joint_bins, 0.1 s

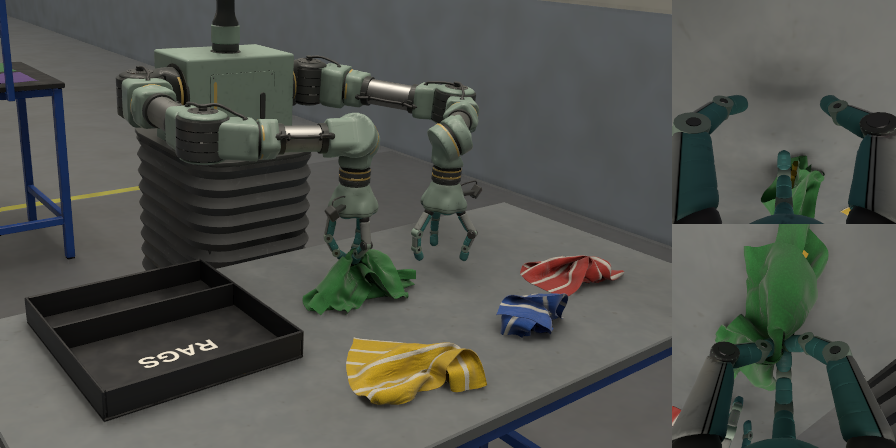R joints 90 11 -91 82 -125 108 40, 528 -1 73, 0 0 -100, -100 6 0, 3, tips 0 -13 143, 11 2 143, -4 2 142. L joints 86 38 -90 90 -126 106 46, 544 221 48, -1 0 -100, 88 47 -1, 89, tips 0 53 147, 46 -26 147, -45 -26 147. Torso joints 346. Base. Camera 1646 -884 655, -75 57 -34, 59 81 4

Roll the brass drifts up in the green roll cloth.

128 128 128 128 128 128 128 20 128 128 128 128 128 128 128 128 128 128 128 128 128 128 128 128 161 128 128 128 128 128 128 128 128 128 128 128 128 128
